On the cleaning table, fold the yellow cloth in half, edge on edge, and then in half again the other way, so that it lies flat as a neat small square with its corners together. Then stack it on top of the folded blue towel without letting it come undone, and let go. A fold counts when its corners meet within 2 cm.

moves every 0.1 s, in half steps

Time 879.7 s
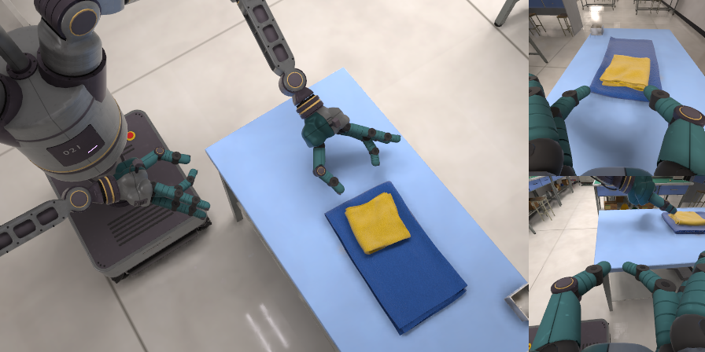C568 R420877406582537543546500411024t500472732i537664707m500525734r463660711e261808308 L555880400557539428421502439120t500575732i537339710m500427734r463335706e447798545

L490516510
hold
hold
hold
L498496501
hold
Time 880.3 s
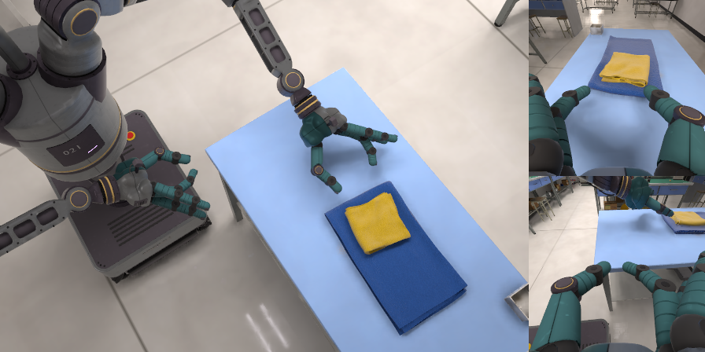C568 R420877406582537543546500411024t500472732i537664707m500525734r463660711e261808309 L554882402557538427421501439120t500575732i537339710m500427734r463335706e443803546

L498494497504500502500t500495500i500497497m500505500
L500490491510500510500
L503486485513500515500m500505500
L505484485517502518500t500495500m500505500
L505486485520502519500t500495500
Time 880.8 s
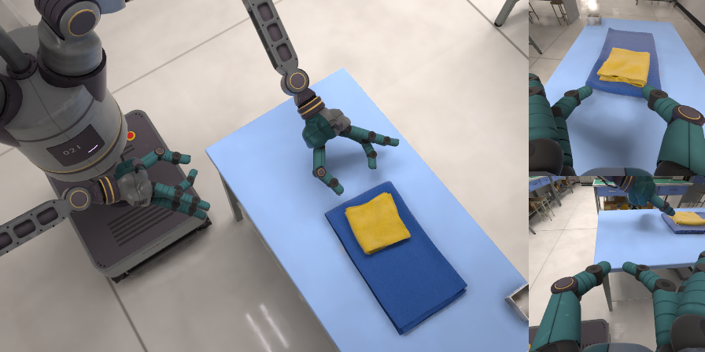C568 R420877406583537543546500411024t500472732i537664707m500525734r463660711e261808309 L555882399554546430421498438111t500571732i537340711m500432734r463335706e455783540

L506484487523504519500t500497500i500497497m500505500r500502502
L505486485525506520500t500499500i500496496m500501500r500501500
L509486483526506522500t500497500m500504500r500501501
L511490482528510521500t500499500i500494494m500499500r500499499
L512494484529514518500
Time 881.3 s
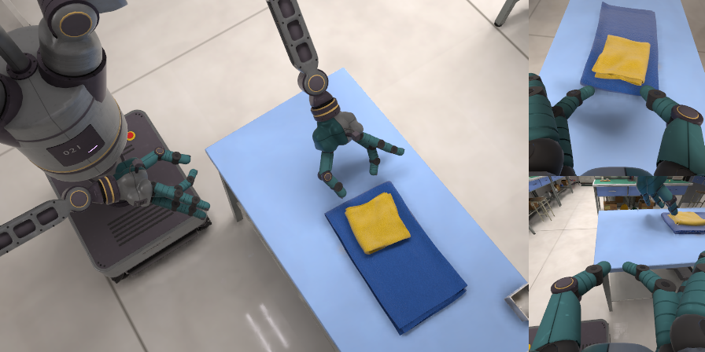C568 R420877406583537543546500411024t500472732i537664707m500525734r463660711e261809309 L557881395541566437419494441102t500567732i537342712m500437734r463336707e471748514

L512498484531518517500i500496496m500499500
L512502484533518518500e522426333
L512500484531516517500i500496496e515454349
L506502487528514512500i500496496
L503498489520510507500i500496496
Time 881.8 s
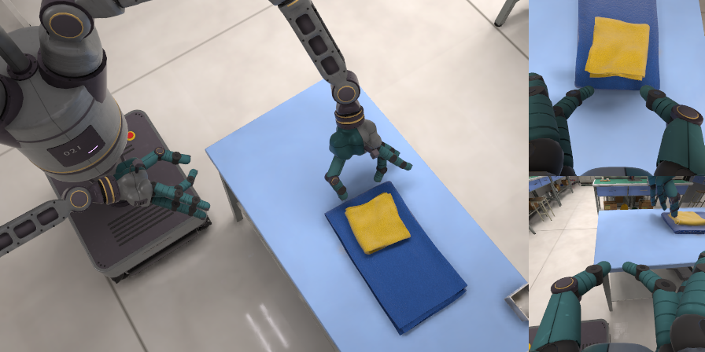C568 R420877406582537543546500411024t500472732i537664707m500525734r463660711e261809309 L560883391520583449412492453102t500567732i537344714m500436734r463336706e476734482

Li500492493
hold
Li500491492
hold
Li500494495
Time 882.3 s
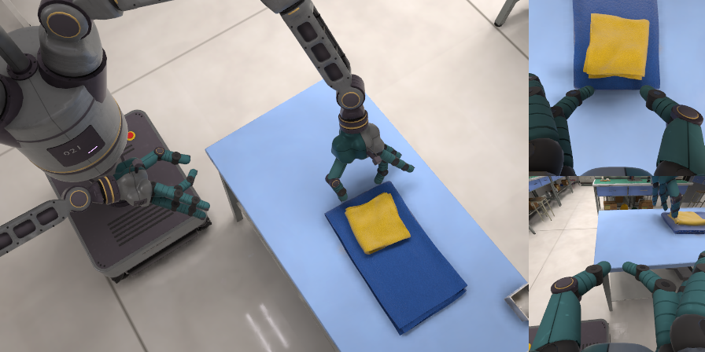C568 R420877406582537543546500411024t500472732i537664707m500525734r463660711e261808309 L560883390517587454411493455102t500567732i537340711m500436734r463336706e476732476

hold
L499496505i500497497
hold
hold
hold
